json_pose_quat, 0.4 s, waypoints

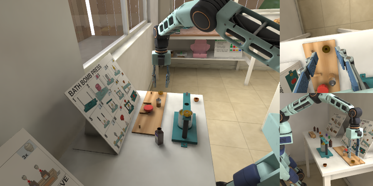R 492 -441 78, 0 0 -100, -99 -12 0, 54. Base. Camera 387 431 533, 22 -83 -50, -97 -23 -5
{"arm": {"position": [0.492, -0.441, 0.078], "rotation": [0.001, -0.749, 0.662, -0.001], "gripper": 0.054}, "base": [0.000, 0.000, 0.000]}

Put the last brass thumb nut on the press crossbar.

{"arm": {"position": [0.494, -0.441, 0.032], "rotation": [-0.003, -0.749, 0.663, -0.003]}}
